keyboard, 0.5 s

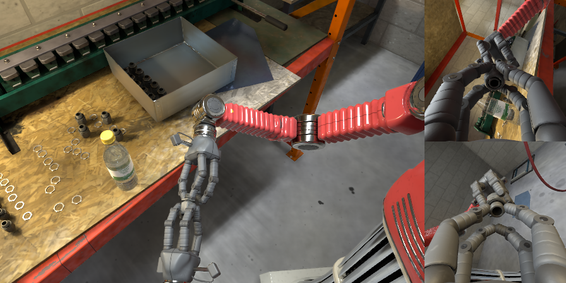R -46 652 345, -12 23 -97, -58 77 25, 18, tips 19 -13 145, 18 20 147, -18 5 146, -18 -5 146. L -66 651 309, 10 -17 98, 31 94 14, 4, tips 19 8 147, 18 -12 146, -18 -10 147, -18 10 146. Camera 816, -1 79 62, 100 1 0

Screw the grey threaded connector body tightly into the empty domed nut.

R> r14 s3 k5 e8 l49 x15 L> r1 w2 i5 q9 j49 x4
